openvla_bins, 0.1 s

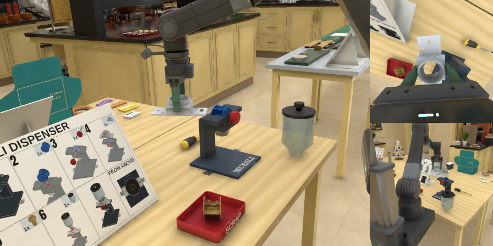R -16 -56 1055, 5 93 36, 16 -37 92, 67. Base. Camera 1325, -6 -93 -36

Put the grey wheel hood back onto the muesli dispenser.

141 121 135 125 95 115 133 128 128 128
